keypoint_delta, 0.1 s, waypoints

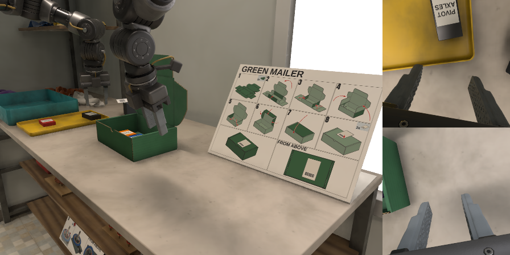R -86 214 712, 17 93 32, 64 14 -75, 40. L -390 259 1214, -7 99 16, 92 0 39, 61. Base. Camera 354, 0 29 96, 100 0 0

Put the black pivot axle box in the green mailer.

R500500500499500500500499500 L464511561475500516502501473 B500500501
